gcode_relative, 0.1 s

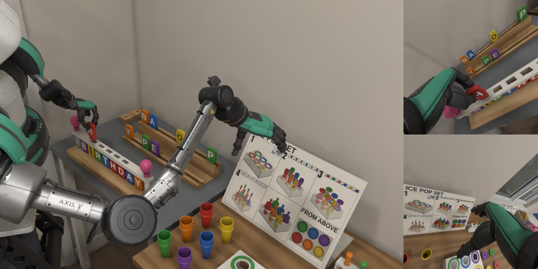R 621 -51 403, 13 11 -99, 99 -4 12, 96, tips 15 -12 123, 21 106 124, 4 106 125, -13 107 122, -28 104 102. L 184 517 184, 6 5 -100, -84 -54 -7, 7, tips 15 -36 124, 23 -57 126, 6 -57 126, -10 -43 55, -22 -42 51. Base. Camera 253 -845 993, 22 81 -54, 97 -25 2

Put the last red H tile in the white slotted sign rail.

T2 G91 G1 X0.1 Y0.1 Z-1.7 A0.0 B0.0 C0.0 S0.0
